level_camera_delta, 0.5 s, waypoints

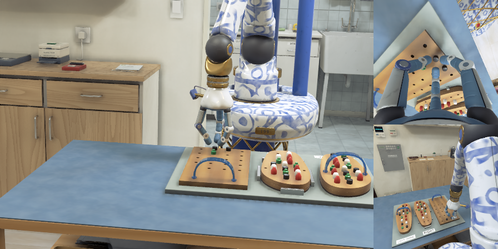R 91 415 1534, 0 100 -1, 97 0 24, 21, tips 0 -19 146, 16 9 147, -16 9 146. Base. Camera 1269, 1 24 97, 100 -3 0

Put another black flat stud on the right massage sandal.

R500517500500500500501t500500500i501500500m501500500 B500500500
